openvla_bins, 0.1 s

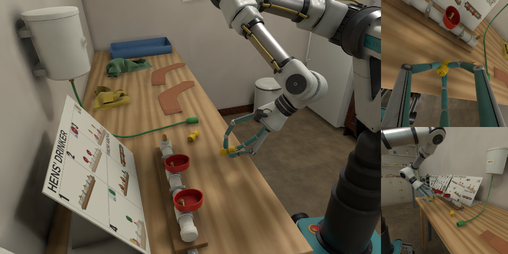R 125 72 849, -61 60 52, -4 -68 73, 23, tips 0 -19 198, 14 8 198, -17 9 198. Base. Camera 587, -6 -85 -53

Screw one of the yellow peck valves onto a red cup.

119 124 122 103 151 139 12 128 128 128 128 128 129 128 128 128 128 128 128
